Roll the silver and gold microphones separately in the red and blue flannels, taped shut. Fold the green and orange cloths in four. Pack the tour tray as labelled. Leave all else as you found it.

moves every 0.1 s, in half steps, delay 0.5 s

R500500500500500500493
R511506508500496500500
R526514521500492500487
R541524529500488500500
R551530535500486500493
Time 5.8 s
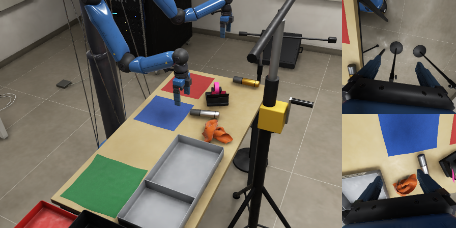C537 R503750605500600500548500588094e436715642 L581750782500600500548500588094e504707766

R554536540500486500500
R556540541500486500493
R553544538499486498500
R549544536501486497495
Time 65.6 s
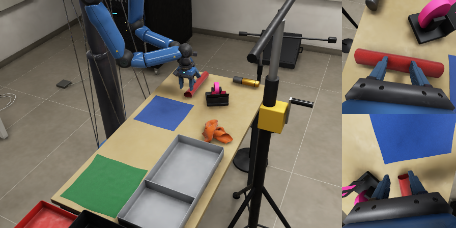C537 R510772663500600500412500548050e431718661 L528783702552581472452500412060e438720770

L516502492
L509504496
hold
L500506500
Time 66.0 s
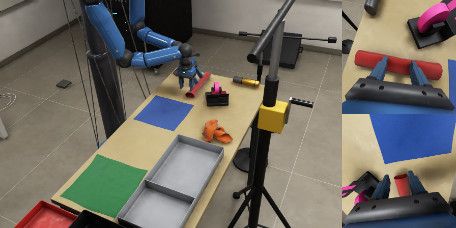C537 R510772663500600500412500548050e431718661 L532783699552581472452500412060e441721767

hold
L500504500
L500496500
L498488501
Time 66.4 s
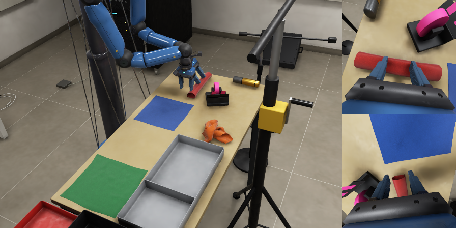C537 R510772663500600500412500548050e431718661 L535782698552580471452500412060e443721765

L493488504
L487496506
L483502511
L481504512
L480508510
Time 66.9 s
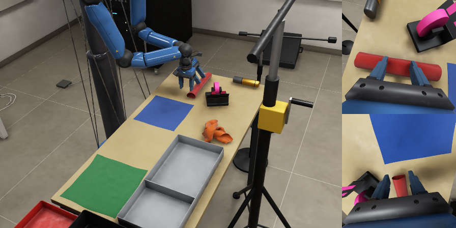C537 R510772663500600500412500548050e431718661 L535782698552581472452500412060e443721765

L482514509
L486518507
L489518505
L498514501
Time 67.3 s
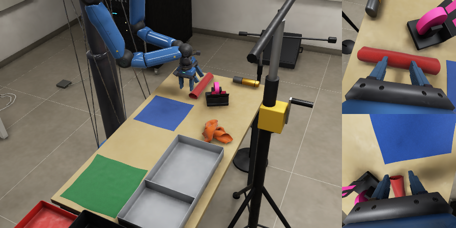C537 R510772663500600500412500548050e431718661 L532781700552581472452500412060e441721767

L505510497
L511504495
L513498491
L515494490
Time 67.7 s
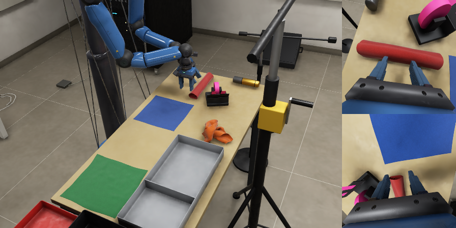C537 R510772663500600500412500548050e431718661 L529783701552581472452500412060e439720769

L516494492
L514494493
L514494493
L516494492
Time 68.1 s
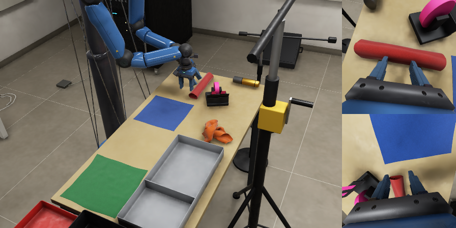C537 R510772663500600500412500548050e431718661 L530786701552581472452500412060e440720768

L516494492
L515494490
L515494490
L516496492
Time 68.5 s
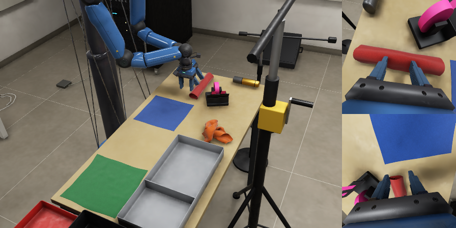C537 R510772663500600500412500548050e431718661 L533784699552581472452500412060e442721766

L516498492
L516498492
L516498492
L516500492
